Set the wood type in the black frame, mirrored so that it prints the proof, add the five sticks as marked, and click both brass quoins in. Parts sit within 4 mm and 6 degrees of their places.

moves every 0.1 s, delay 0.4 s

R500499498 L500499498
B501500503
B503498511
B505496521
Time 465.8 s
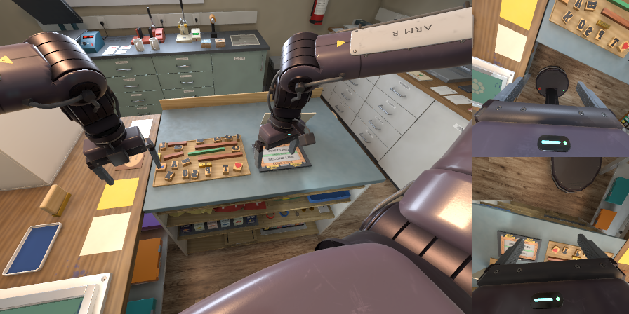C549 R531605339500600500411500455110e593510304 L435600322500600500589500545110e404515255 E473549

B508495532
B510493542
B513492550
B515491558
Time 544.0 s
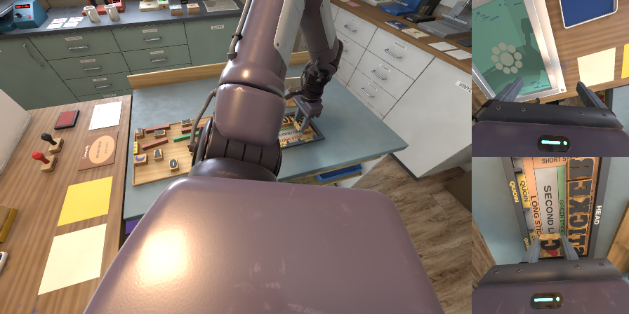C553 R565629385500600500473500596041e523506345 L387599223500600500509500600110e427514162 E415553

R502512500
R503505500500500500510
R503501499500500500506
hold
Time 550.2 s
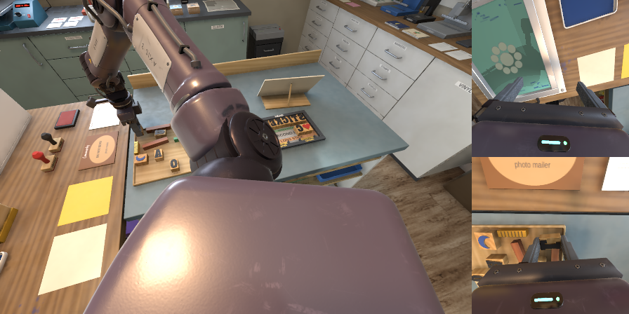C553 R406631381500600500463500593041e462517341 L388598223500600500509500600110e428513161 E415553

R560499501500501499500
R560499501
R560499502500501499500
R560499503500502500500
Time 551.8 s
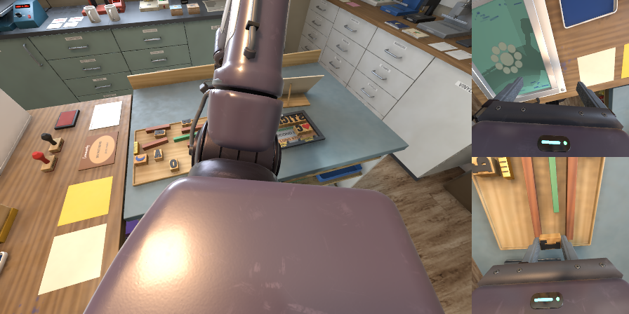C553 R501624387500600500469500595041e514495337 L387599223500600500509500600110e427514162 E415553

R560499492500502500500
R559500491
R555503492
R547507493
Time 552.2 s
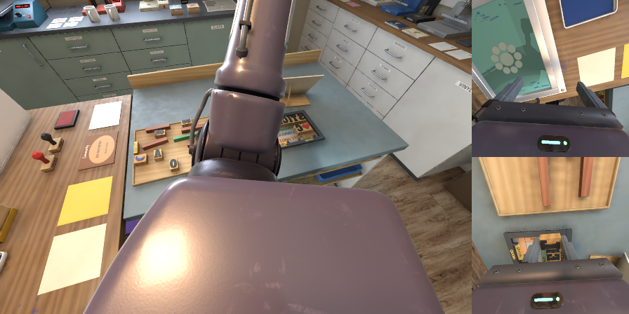C553 R527624387500600500470500596041e518495336 L387598223500600500509500600110e427514162 E415553

R528510496
R510509498
R502505499501501499500
R500501499
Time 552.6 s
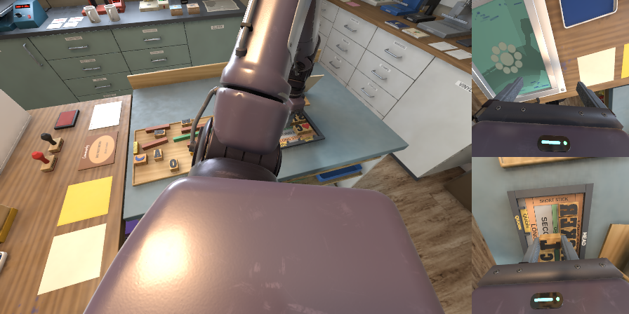C553 R552624384500600499472500596041e524498336 L387598223500600500509500600110e427514162 E415553

hold
R501499499500500501500
hold
hold
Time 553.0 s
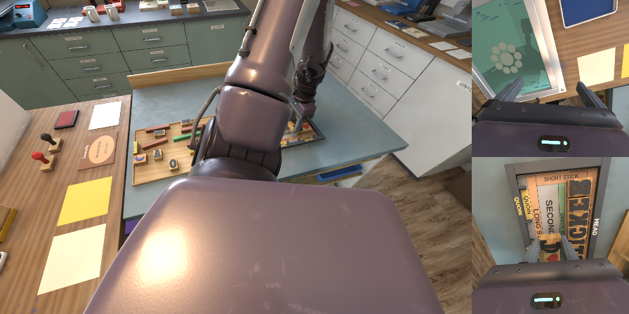C553 R559628383500600500473500596041e527501338 L387598223500600500509500600110e427514162 E415553

R500504499
R499508499
R500513499
R502516499e506511507
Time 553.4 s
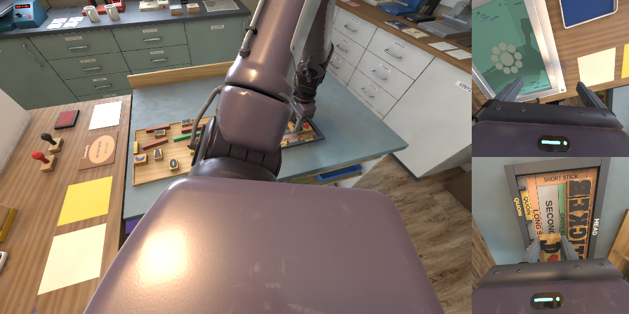C553 R559628383500600500473500596041e528501338 L387598223500600500509500600110e427514162 E415553

R503512499e506509505
R503505500500500500510e503505503
R503500499500500500506
R501499499
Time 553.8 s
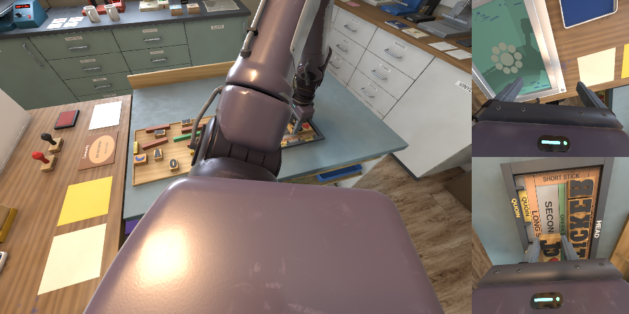C553 R559632383500600500473500596041e528504340 L387598223500600500509500600110e427514162 E415553

hold
R500499499
R501494499
R500487500
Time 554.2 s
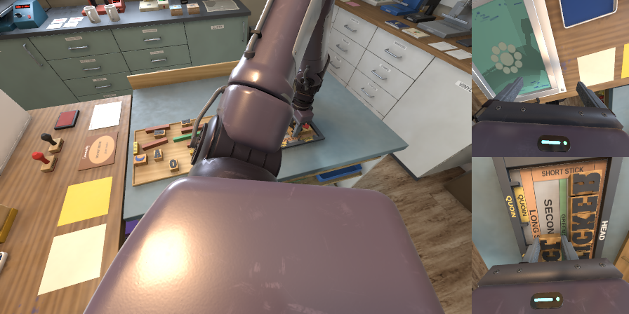C553 R559636383500600500473500596042e530506341 L387599223500600500509500600110e427514162 E415553

R493477502500503500500
R483472506500506500505
R466481514500512500500
R451494521500518500500
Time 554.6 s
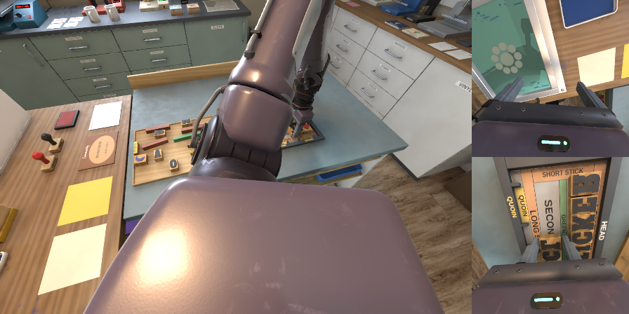C553 R559635383500600500473500596047e530506341 L387599223500600500509500600110e427514162 E415553

R444500522500520500500e492502505
R442500521500520500500e494504506
R442499518500521500500
R442499515500521500500
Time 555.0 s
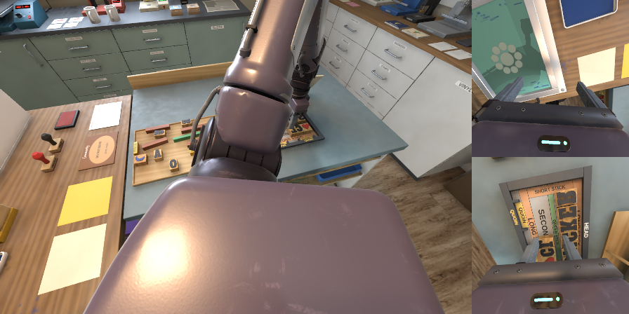C553 R551625387500600500483500599052e526499338 L387599223500600500509500600110e427514162 E415553

R440499512500521500500
R439499509500522500500
R439499506501522500500
R440499503501522500500
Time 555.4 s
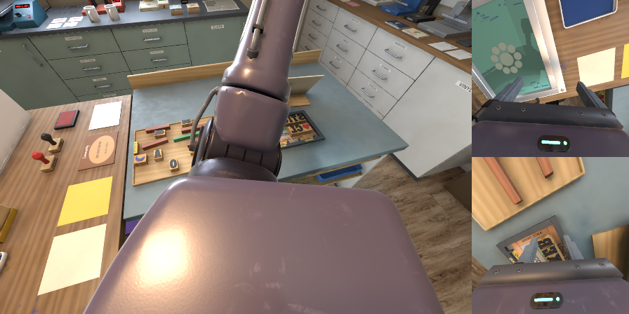C553 R525626396500600499514501599052e523500339 L387598223500600500509500600110e427514162 E415553

R440499497500522500500
R440499492500522500500
R440499487500522501500
R441499482500521501500
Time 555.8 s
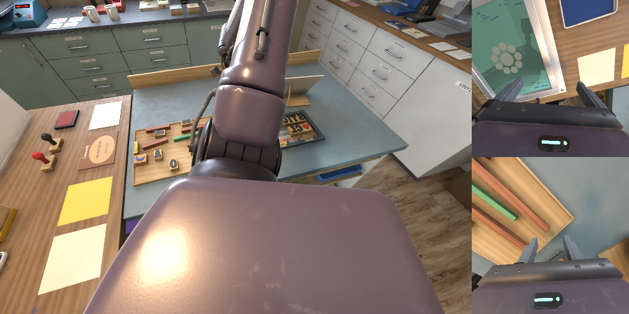C553 R498626401500600500546500589052e518504344 L387598223500600500509500600110e427514162 E415553

R443499478501521500500
R445499475501521500500
R447498475500519500500
R450498476500518500500
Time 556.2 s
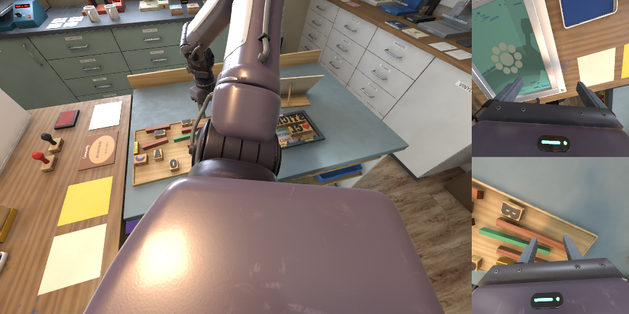C553 R471626398500600499573500569052e512510350 L387598223500600500509500600110e427514161 E415553

R453500478500518501500
R456501480500517501500
R464504482500513501500
R480508488500506501500
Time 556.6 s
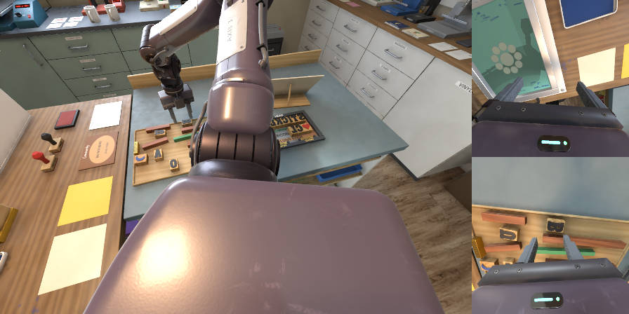C553 R447625389500600500590500543052e505519355 L387598223500600500509500600110e428514162 E415553

R494507495
R500502498500500501500
hold
R501499499
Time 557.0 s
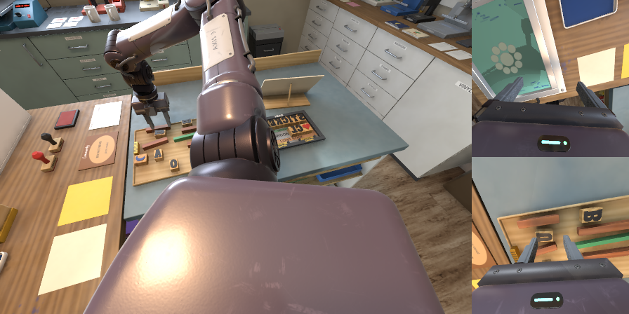C553 R428627380501600500598499519052e493526357 L387598223500600500509500600110e428513161 E415553

hold
R501499499
R501502499
R502506499
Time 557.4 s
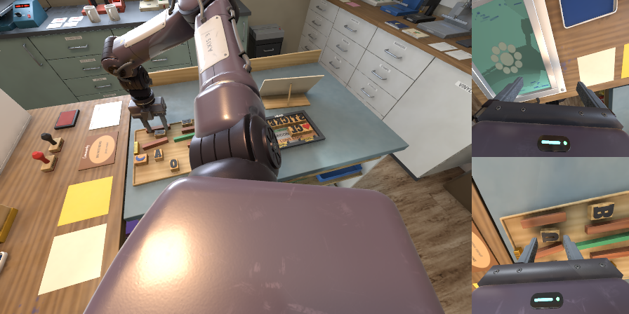C553 R426629379500600500598500518052e490526357 L387598223500600500509500600110e428513161 E415553

R502510499
R501512499
R501511499
R502507499500500500483
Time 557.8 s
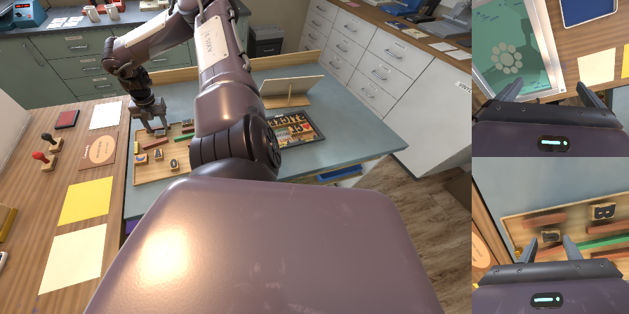C553 R426630380500600500598500518052e490527357 L387598223500600500509500600110e428513162 E415553

hold
hold
hold
hold
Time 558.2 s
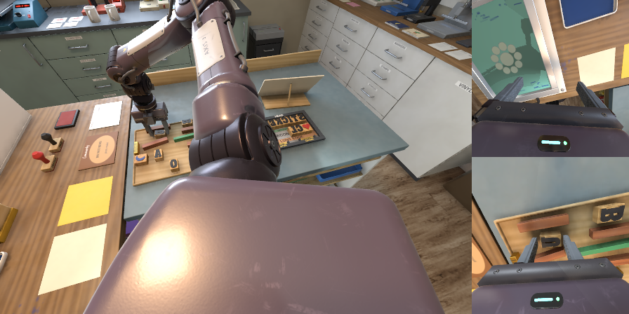C553 R426635380500600500598500518052e489529357 L387598223500600500509500600110e428513161 E415553

hold
R501496499
R501490499500500500494
R503481499
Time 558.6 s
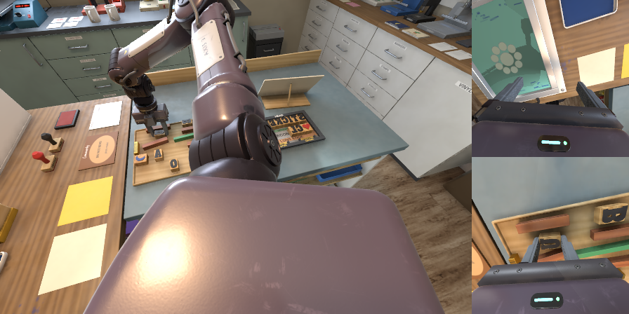C553 R426636380500600500598500518041e488529357 L387598223500600500509500600110e428513161 E415553

R505471500500501500500
R515470505500505500500e514490499
R531481514500510500500e525494501
R543492519500514500500e527489498
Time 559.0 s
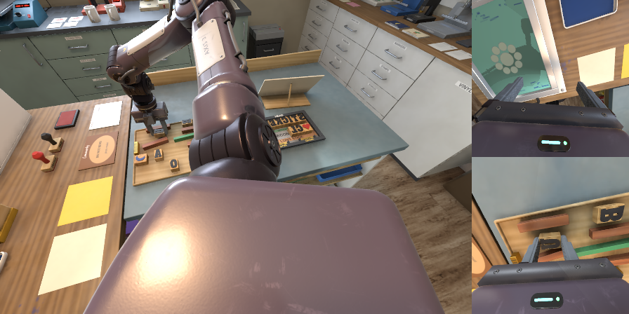C553 R426634380500600500598500518041e489528357 L387598223500600500509500600110e428513161 E415553

R550497520500516500500e526482494
R554497521501517499500e527484493
R557499521501518499500e527488493
R559500521500519499500e525489492
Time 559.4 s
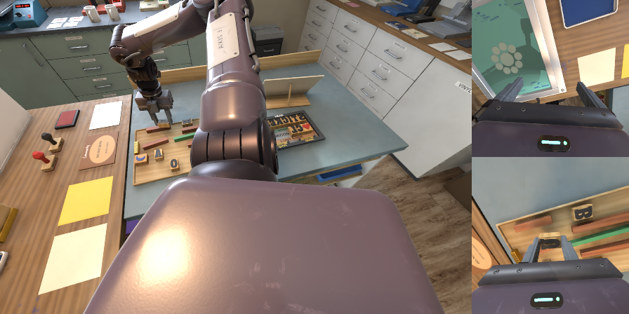C553 R435624384500600499600501507041e498525358 L388598223500600500509500600110e428513162 E415553

R561500520500520499500
R562500519500520500500
R562499516500520500500
R562499513500521500500
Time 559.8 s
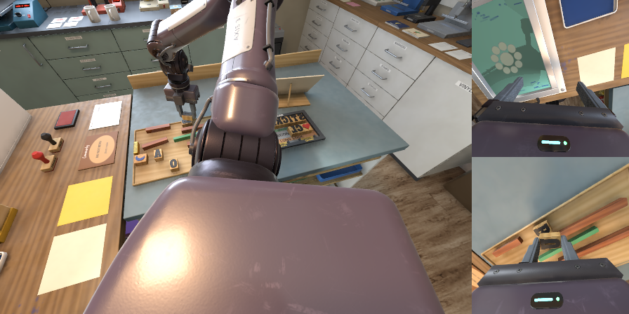C553 R458624394500600500598500481041e510517354 L387598223500600500509500600110e428513161 E415553

R563499509500521499500
R563499505500520499500
R563499499501520500500
R563499492501520500500
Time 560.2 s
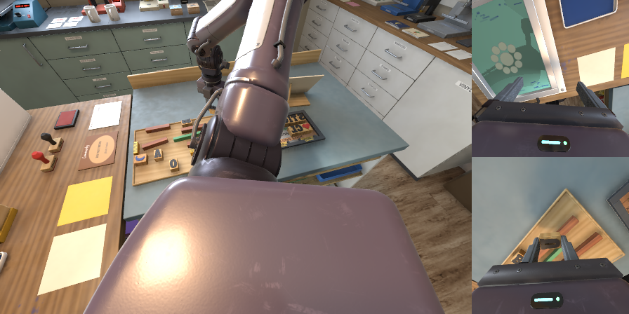C553 R485624402500600499587500452041e522513349 L387598223500600500509500600110e427513161 E415553

R560499483500520500500
R557499474500519500500
R555498468500518499500
R552499466500517499500
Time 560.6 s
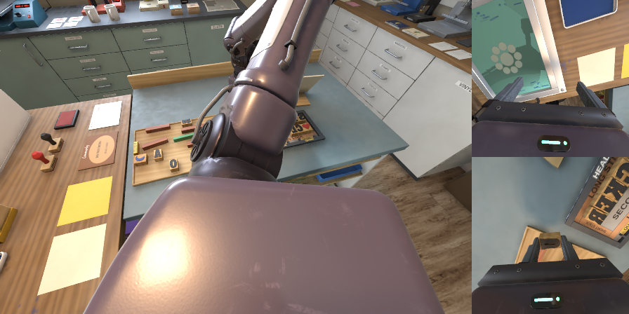C553 R512624403500600500568500427041e532510343 L387598223500600500509500600110e427514161 E415553

R547502468500515500500e500483484
R542505471499513500500e479477496
R531506479499510500500e480486503
R514509490500505500500e490498507
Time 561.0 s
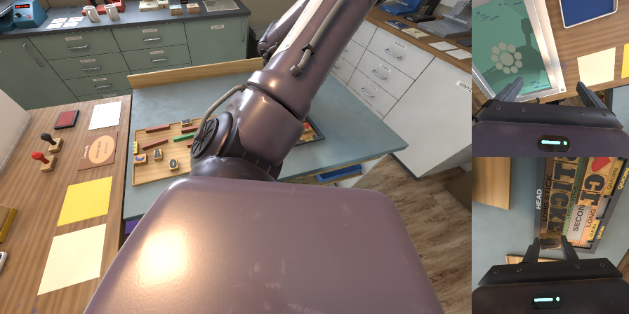C553 R537624392500600500544500410041e544507332 L387598223500600500509500600110e427514162 E415553

R505508497e496502507
R502504499e498502504
hold
hold
